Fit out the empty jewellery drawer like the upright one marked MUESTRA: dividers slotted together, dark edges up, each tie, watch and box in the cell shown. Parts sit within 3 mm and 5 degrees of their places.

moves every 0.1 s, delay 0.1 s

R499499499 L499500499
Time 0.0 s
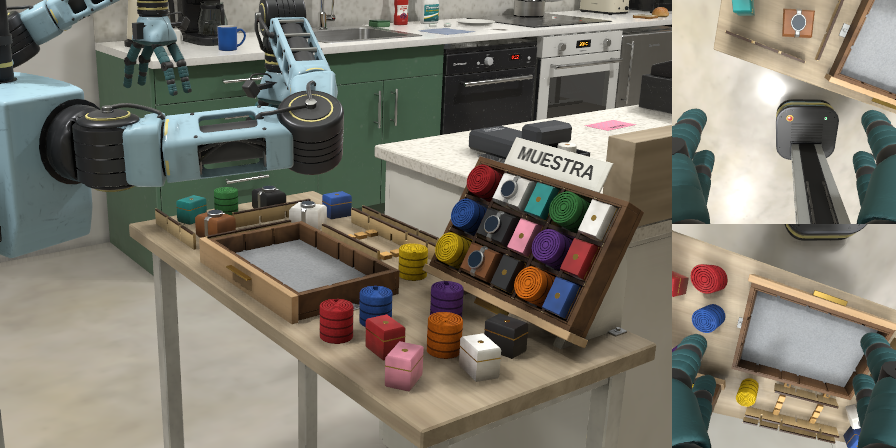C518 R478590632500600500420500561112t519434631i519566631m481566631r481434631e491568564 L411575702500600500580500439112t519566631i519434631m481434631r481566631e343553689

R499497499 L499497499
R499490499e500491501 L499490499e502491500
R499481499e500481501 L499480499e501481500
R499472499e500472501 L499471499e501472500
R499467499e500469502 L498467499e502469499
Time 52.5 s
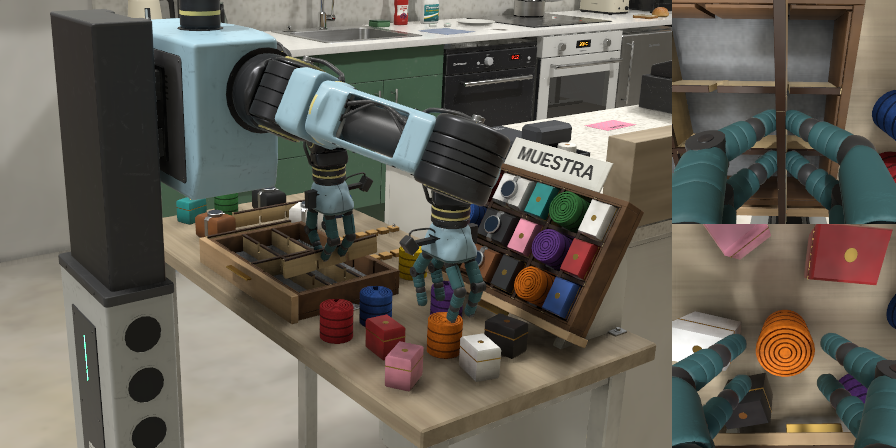C518 R545641584500600500444500583055t519464631i519535631m481535631r481465631e537563511 L499640641503600503556501417000t519506630i519491631m481491630r481506630e464566705

L499505498505502501500
L499506499
L499507500
L498506499
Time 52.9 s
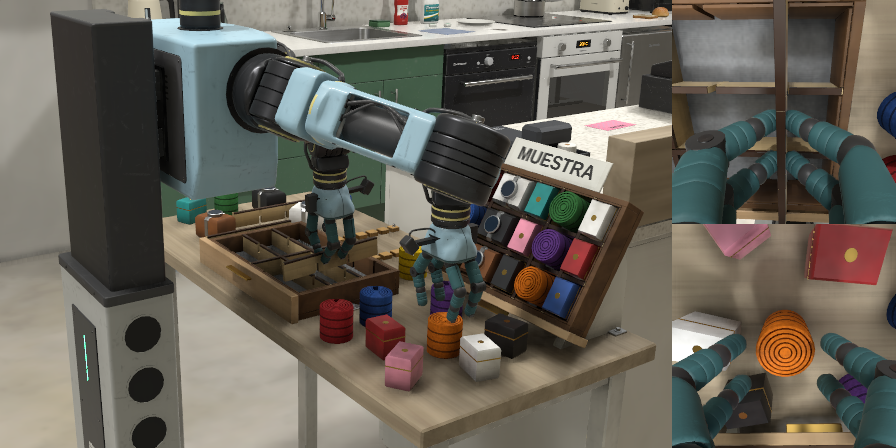C518 R545641584500600500444500583055t519464631i519535631m481535631r481465631e537563511 L499641640502600507555505417000t519506630i519491631m481491630r481506630e466566703

L497505499
L497505499498500502500
L499505500497500504500
L500506501r500466474
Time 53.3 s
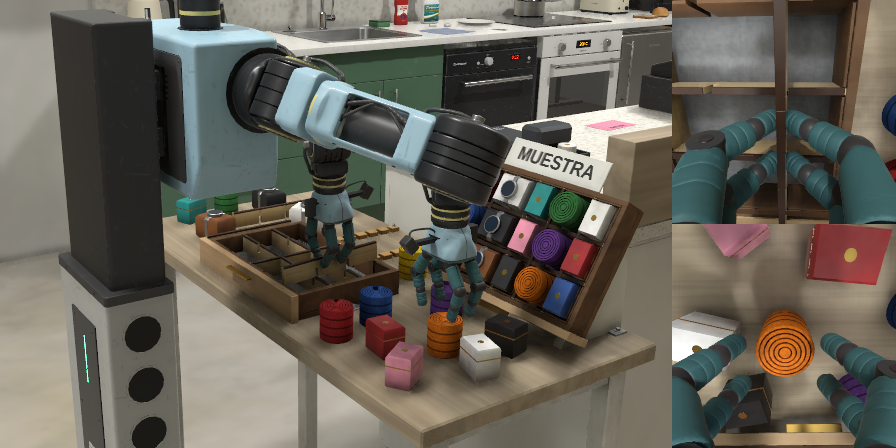C518 R545641584500600500444500583055t519464631i519535631m481535631r481465631e537563511 L499643640502600507555505416000t519506630i519491631m481491630r481506630e466567702

L500507501498500502500
L499507501
L499507501
L499507500
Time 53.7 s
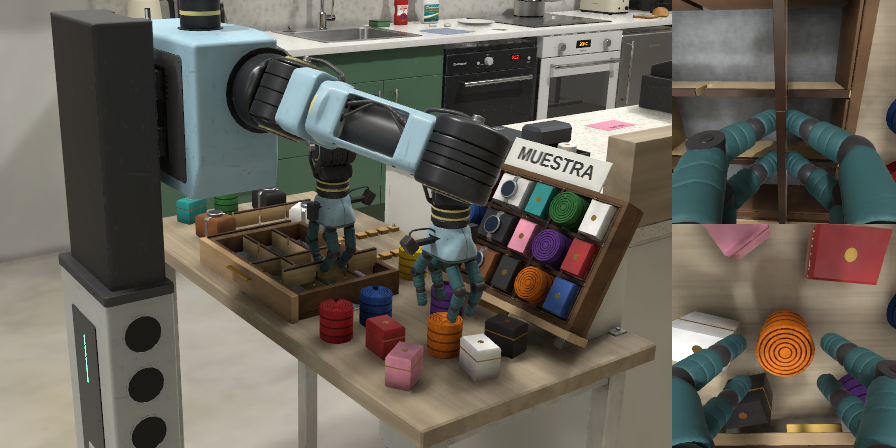C518 R545641584500600500444500583055t519464631i519535631m481535631r481465631e537563511 L499646640498600505555505416000t519506630i519491631m481491630r481507630e466569702

L499507500
L499507500
L499507500
L499507500
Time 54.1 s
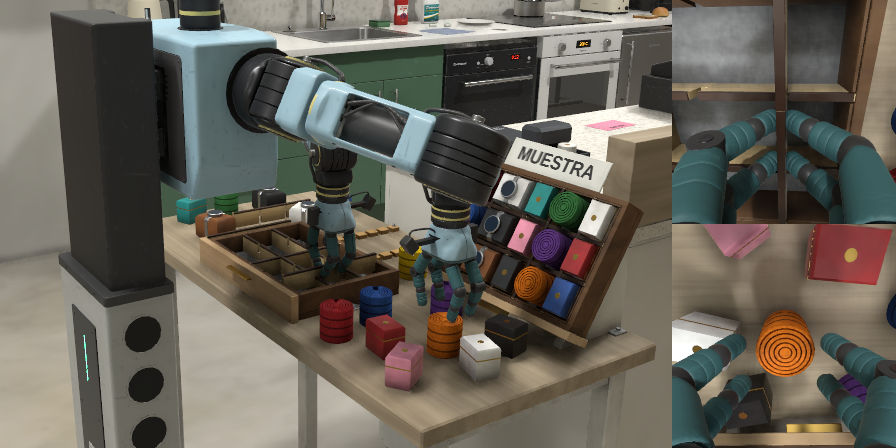C518 R545641584500600500444500583055t519464631i519535631m481535631r481465631e537563511 L499648640498600505555505416000t519506630i519491631m481491630r481507630e466570702

L499507500
L499507500
L499507500
L499506500
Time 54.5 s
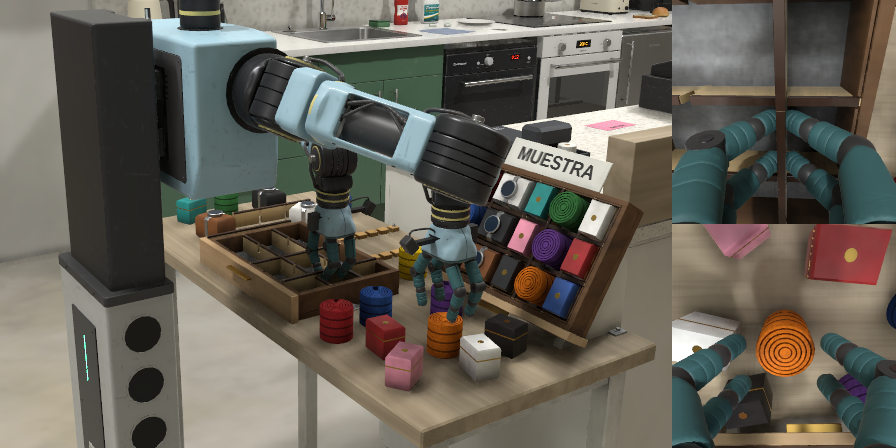C518 R545641584500600500444500583055t519464631i519535631m481535631r481465631e537563511 L499651640498600505555505416000t519506630i519491631m481491630r481507630e466571702

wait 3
Lt500477485i500535474m500533477r500470479
Lt500490495i500517492m500515493r500486493
Lt500501500i500499500m500499500r500501500
Lt500503500i500497500m500497500r500503500
